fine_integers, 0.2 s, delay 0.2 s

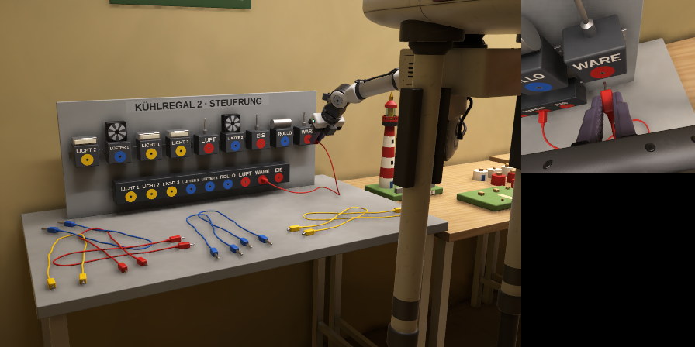R 952 -190 197, 68 0 -74, -1 -100 -1, 14. Base. Camera -535 809 508, 86 -45 -24, -46 -89 0
95238,-19039,19740,-29224,230,-11392,1393,0,0,0

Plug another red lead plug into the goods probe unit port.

97295,-19013,20045,-29251,168,-11564,0,3,1,1
